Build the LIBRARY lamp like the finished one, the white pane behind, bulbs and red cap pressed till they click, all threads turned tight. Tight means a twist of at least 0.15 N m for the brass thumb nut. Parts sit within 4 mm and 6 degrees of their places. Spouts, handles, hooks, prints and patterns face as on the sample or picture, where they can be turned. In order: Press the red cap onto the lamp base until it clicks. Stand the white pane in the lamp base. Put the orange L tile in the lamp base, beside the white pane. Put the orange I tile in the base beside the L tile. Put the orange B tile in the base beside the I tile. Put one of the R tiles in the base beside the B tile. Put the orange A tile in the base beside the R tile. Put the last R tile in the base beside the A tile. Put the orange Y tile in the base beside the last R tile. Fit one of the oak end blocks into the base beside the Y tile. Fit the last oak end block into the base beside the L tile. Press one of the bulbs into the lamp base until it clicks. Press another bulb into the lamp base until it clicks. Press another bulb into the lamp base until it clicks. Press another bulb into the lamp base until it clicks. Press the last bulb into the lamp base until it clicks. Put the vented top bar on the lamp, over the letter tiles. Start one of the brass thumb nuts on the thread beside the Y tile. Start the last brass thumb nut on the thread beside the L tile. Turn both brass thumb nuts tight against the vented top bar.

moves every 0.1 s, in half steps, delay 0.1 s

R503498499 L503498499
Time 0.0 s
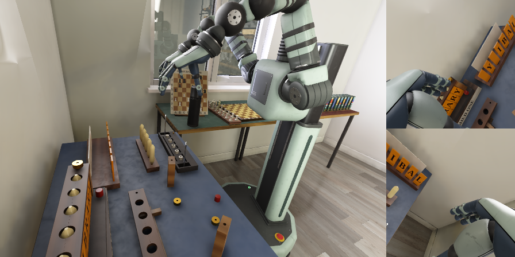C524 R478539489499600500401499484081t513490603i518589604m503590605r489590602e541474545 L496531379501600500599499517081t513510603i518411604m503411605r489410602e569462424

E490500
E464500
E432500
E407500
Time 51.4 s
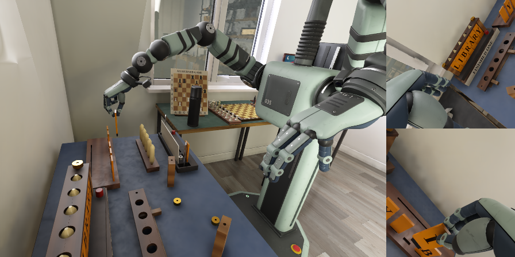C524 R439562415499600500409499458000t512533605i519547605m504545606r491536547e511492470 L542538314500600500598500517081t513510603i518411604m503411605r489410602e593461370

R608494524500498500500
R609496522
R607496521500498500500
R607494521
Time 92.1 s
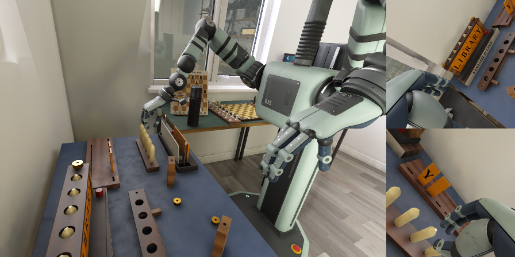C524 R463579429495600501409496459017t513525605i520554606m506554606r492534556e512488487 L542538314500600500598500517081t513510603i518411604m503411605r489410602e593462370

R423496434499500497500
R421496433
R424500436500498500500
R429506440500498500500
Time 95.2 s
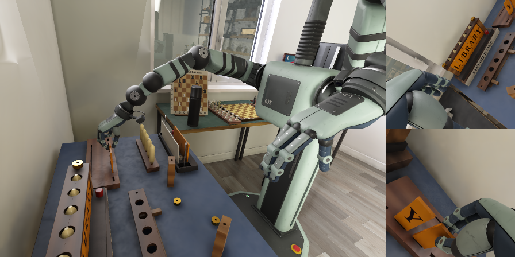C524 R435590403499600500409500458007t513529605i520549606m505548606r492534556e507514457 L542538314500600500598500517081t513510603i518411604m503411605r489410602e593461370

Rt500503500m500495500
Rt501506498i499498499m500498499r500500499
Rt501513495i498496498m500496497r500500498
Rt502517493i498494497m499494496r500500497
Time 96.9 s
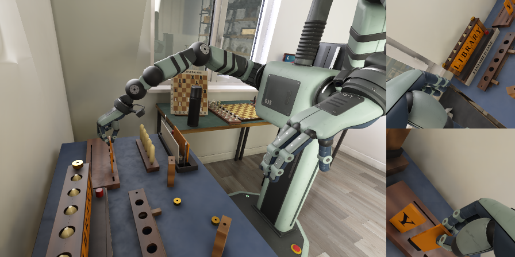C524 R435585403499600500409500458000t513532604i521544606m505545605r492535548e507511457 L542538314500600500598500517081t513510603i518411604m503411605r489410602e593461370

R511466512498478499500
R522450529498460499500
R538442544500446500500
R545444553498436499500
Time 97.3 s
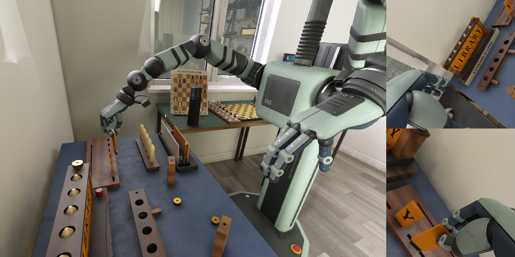C524 R438577407500600500420500440000t513532604i521544606m505545605r492536547e507504464 L542539314500600500598500517081t513510603i518411604m503411605r489410602e593461370

R549454555498432499500
R547464554498430499500e502484577
R545468553498430499500
R544470551498430499500
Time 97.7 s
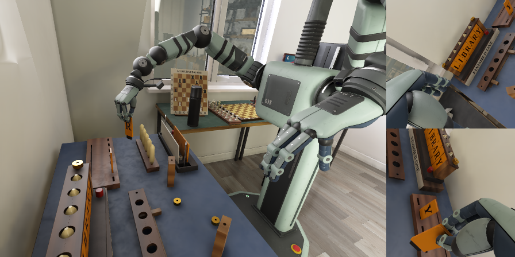C524 R448568418499600499460499408000t513532604i521544606m505545605r492536547e508495483 L542538314500600500598500517081t513510603i518411604m503411605r489410602e593461370

R544472551498430499500
R545476549499430497500
R543476548499432497500
R541478548498432499500
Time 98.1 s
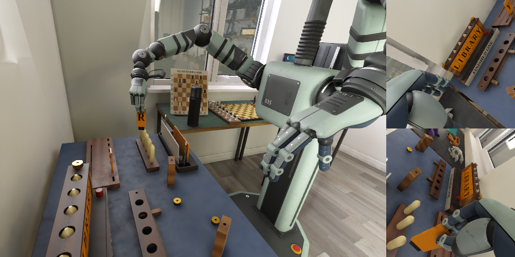C524 R457562429501600498511498401000t513532604i521544606m505545605r492536547e509493492 L542538314500600500598500517081t513510603i518411604m503411605r489410602e593461370

R540480550500430500500
R543484548501430498500
R545486549501430498500
R547492550501432498500
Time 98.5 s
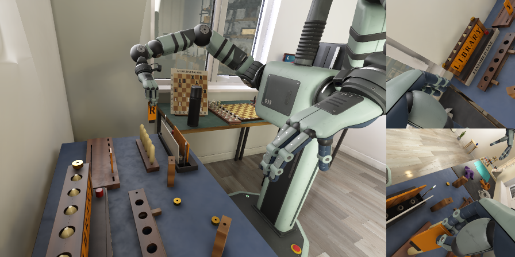C524 R465559438502600498554497416000t513532604i521544606m505545605r492536547e509493493 L542538314500600500598500517081t513510603i518411604m503411605r489410602e593461370

R547494550501432498500
R548504550499430497500
R548514550499430497500
R547530548501432498500
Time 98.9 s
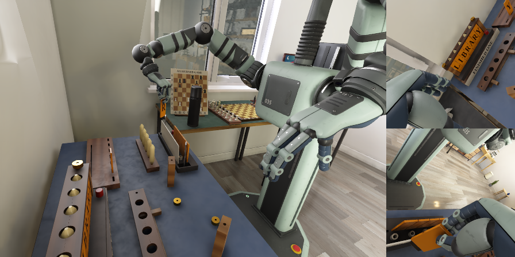C524 R475559450504600499591496460000t513532604i521544606m505545605r492536547e511491491 L542538314500600500598500517081t513510603i518411604m503411605r489410602e593461370

R543544542500432500500
R536562531500432500500
R528576522500434500500
R519576513501442498500
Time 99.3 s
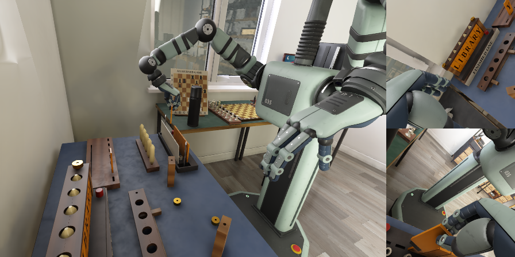C524 R483571458503600502599496510000t513532604i521544606m505545605r492536547e512489478 L542538314500600500598500517081t513510603i518411604m503411605r489410602e593461370

R511568506501454498500
R506552502500472500500
R504534501
R502516501
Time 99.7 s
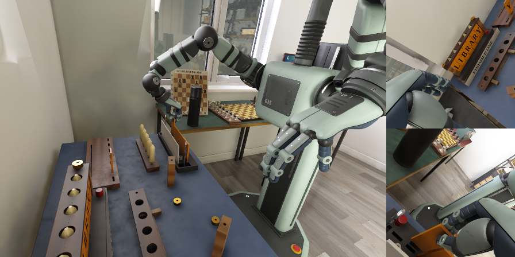C524 R485584459504600503592495538000t513532604i521544606m505545605r492536547e512496459 L542539314500600500598500517081t513510603i518411604m503411605r489410602e593461370

hold
hold
hold
R503504499
R503508497
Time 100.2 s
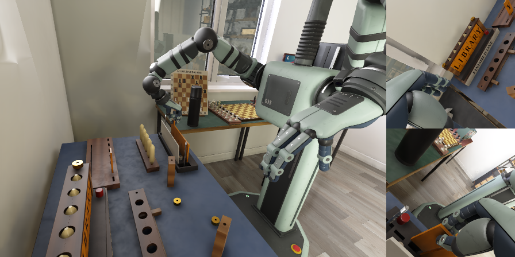C524 R485586459503600503592496538000t513532604i521544606m505545605r492536547e512498458 L542538314500600500598500517081t513510603i518411604m503411605r489410602e593461370

R503512497i497491496
R503516499
R504518501
R503516503
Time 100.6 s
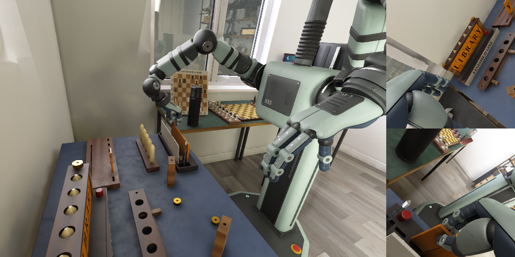C524 R485588458503600503593496538000t513532604i520544605m505545605r492536547e512500457 L542538314500600500598500517081t513510603i518411604m503411605r489410602e593461370

R501510503502500501500
hold
hold
hold
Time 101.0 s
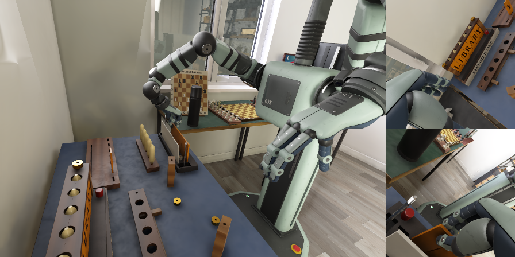C524 R485591458503600504593495538000t512532604i520544605m505545605r492536547e511501456 L542538314500600500598500517081t513510603i518411604m503411605r489410602e593461370

hold
hold
R502500501
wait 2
Rt501508497i499496498m500496498
Rt499500500i500499500m500499500
Rt500499500i500501500m500501500
hold
Rt500500499i500501500m500501500
Rt500499500i500501500m500502500
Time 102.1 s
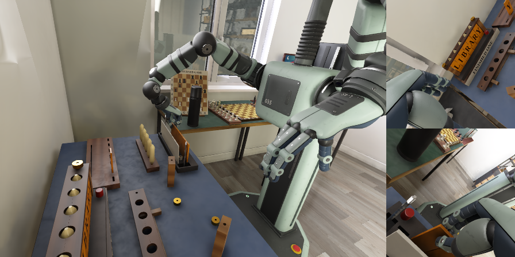C524 R485591458503600504593496538003t512530605i520545606m505546606r492536547e511501456 L542538314500600500598500517081t513510603i518411604m503411605r489410602e593461370

Rt500495500i500506500m500506500
Rt500493500i500508500m500507500r500499504
Rt500495500
Rt500499500r500499504
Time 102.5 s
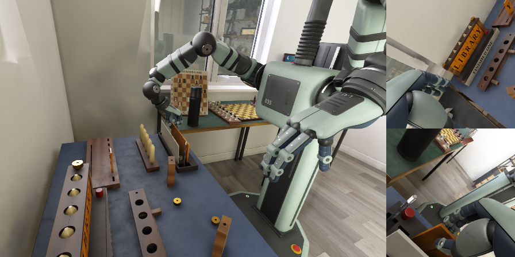C524 R485591458503600504593495538012t512526604i520550606m505551605r492535548e511501456 L542538314500600500598500517081t513510603i518411604m503411605r489410602e593461370

Rr500499505
hold
R502492501r500500503
R502478501
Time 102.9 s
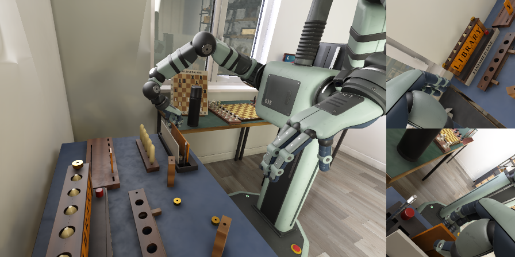C524 R485591458503600504593495538017t512525604i520554606m505554606r492534554e511501456 L542538314500600500598500517081t513510603i518411604m503411605r489410602e593461370

R497464495500508500500r500500501
R491452484500524500500
R477456467499542502500e479486580
R465468452499558502500
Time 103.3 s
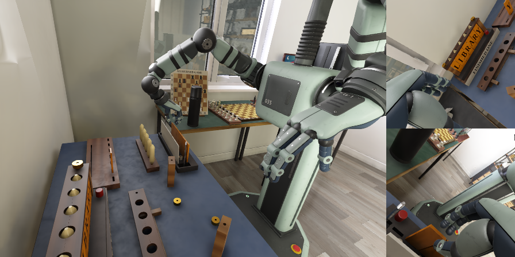C524 R484584456503600504595496530017t512525604i520554606m505554606r492534555e511497462 L542538314500600500598500517081t513510603i518411604m503411605r489410602e593461370

R462480445500568500500
R462488445500572500500
R465490446499572502500
R467492449499570504500
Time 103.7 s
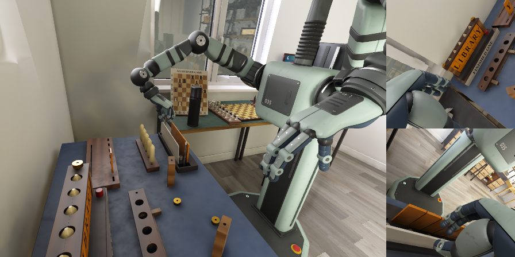C524 R476579445504600502598496482017t512525604i520554606m505554606r492534555e505502477 L542538314500600500598500517081t513510603i518411604m503411605r489410602e593461370

R470496452499570502500
R469498454499570502500
R469498454499570502500
R471496454499570502500
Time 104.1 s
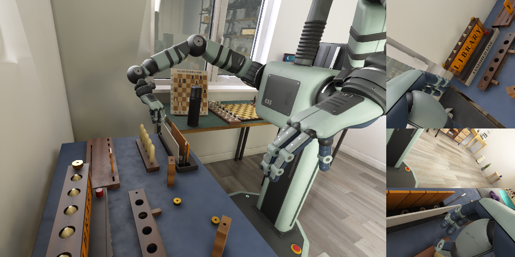C524 R470578435504600500580497440017t512525604i520554606m505554606r492534555e504504483 L542538314500600500598500517081t513510603i518411604m503411605r489410602e593461370

R473498455499570502500
R471498454501570503500
R471498454501572503500
R471498454501572503500
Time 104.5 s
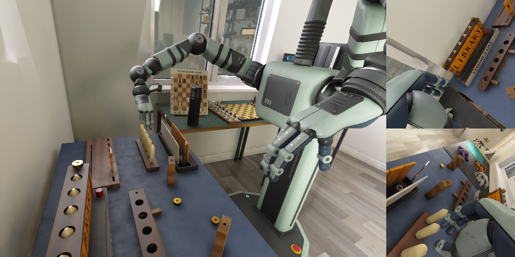C524 R463578425502600498539497408017t512525604i520554606m505554606r492534555e505502485 L542538314500600500598500517081t513510603i518411604m503411605r489410602e593461370

R471498454499570502500
R470498452499570502500e501498479
R468500451502570501500e501502466
R468502451502570501500
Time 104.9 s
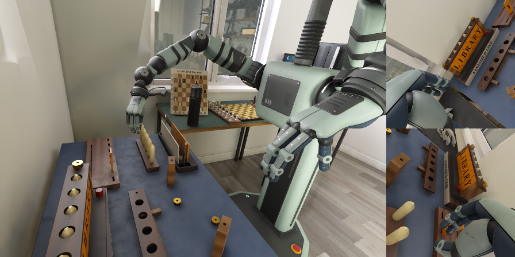C524 R455577414500600498480498402017t512525604i520554606m505554606r492534555e506499483 L542538314500600500598500517081t513510603i518411604m503411605r489410602e593461370

R465500448501570503500
R464502444501572503500
R460506442502570501500
R457510439502566501500
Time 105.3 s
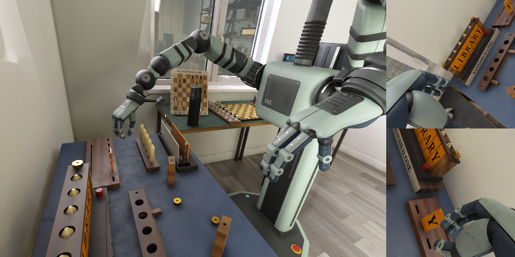C524 R447578402499600499433499426017t512525604i520554606m505554606r492534555e507500470 L542538314500600500598500517081t513510603i518411604m503411605r489410602e593461370

R467514449502552501500
R483522469500530500500
R493520489499514502500
hold
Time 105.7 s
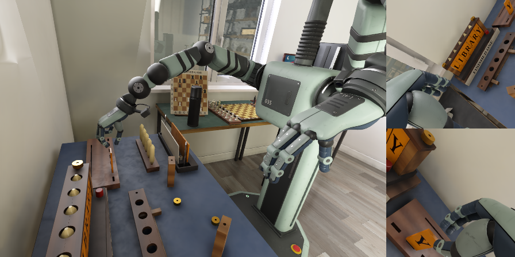C524 R441581392500600500411500455017t512525604i520554606m505554606r492534555e511511451 L542539313500600500598500517081t513510603i518411604m503411605r489410602e593461370

hold
R501498503500500500500
hold
hold
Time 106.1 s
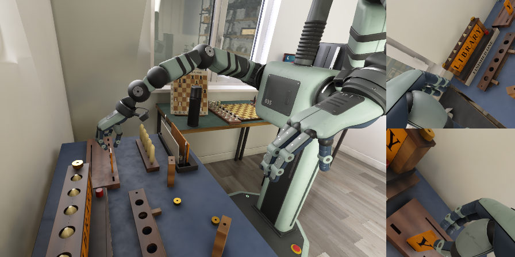C524 R440583391499600500409499458017t512525604i520554606m505554606r492534555e511512449 L542538314500600500598500517081t513510603i518411604m503411605r489410602e593461370

R501510504
R501520504
R501526503
R503524503
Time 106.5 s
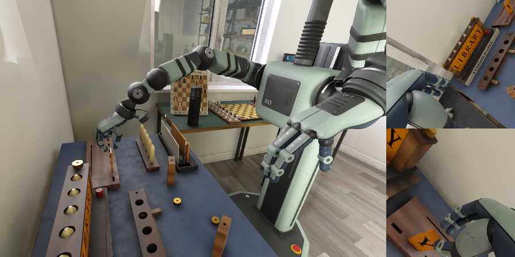C524 R440585391499600500409499458017t512525604i520554606m505554606r492534555e511514449 L542538314500600500598500517081t513510603i518411604m503411605r489410602e593461370

R503520503
R503516503
hold
R501500503
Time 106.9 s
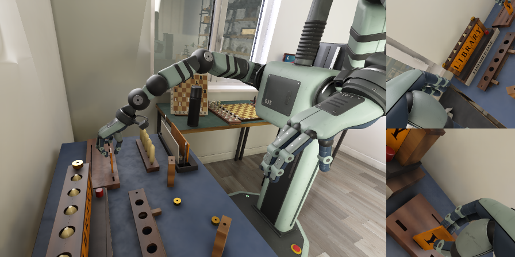C524 R440590391499600500409500458017t512525604i520554606m505554606r492534555e510517449 L542538314500600500598500517081t513510603i518411604m503411605r489410602e593461370

hold
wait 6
Rt500503500i500495500m500496500
Rt500505500i500494500m500494500
Ri500493499
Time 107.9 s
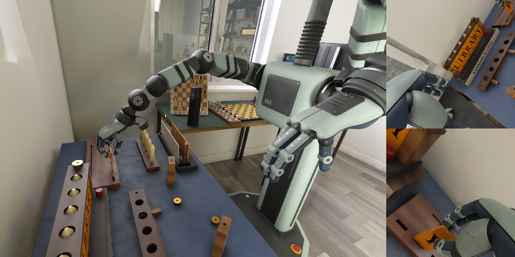C524 R440590391499600500409499458013t512526604i520552606m505552606r492534555e510517449 L542538314500600500598500517081t513510603i518411604m503411605r489410602e593461370

Rt500505500i500493499m500494499
Rt500504500i500494500m500494500
Rt500505500m500495500
Rt501504499i499499499m500499499
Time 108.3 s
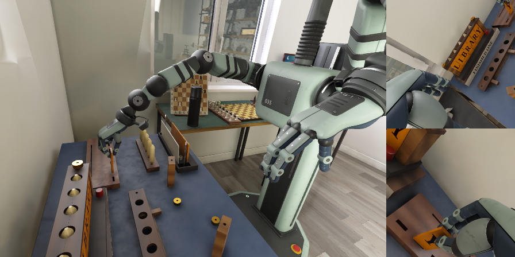C524 R440590391499600500409499458003t512530605i521545606m505545606r492534555e510517449 L542538314500600500598500517081t513510603i518411604m503411605r489410602e593461370

Rt502511496i498497498m499497497r500500498
Rt502516493i498494496m499494495
Rr500500497
R503492503i498491497m500492497
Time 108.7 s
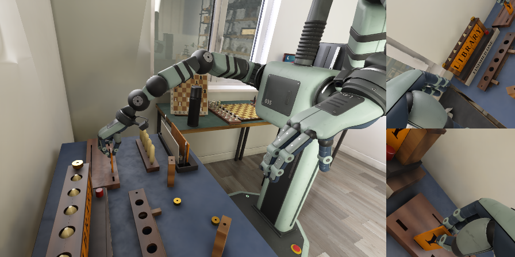C524 R440590391499600500409499458001t513532604i520545605m505545605r492534554e510517449 L542538314500600500598500517081t513510603i518411604m503411605r489410602e593461370

R503480503r500500498
R501472503r500500498
R503472503t502515495i498492497r500500498
R503480503
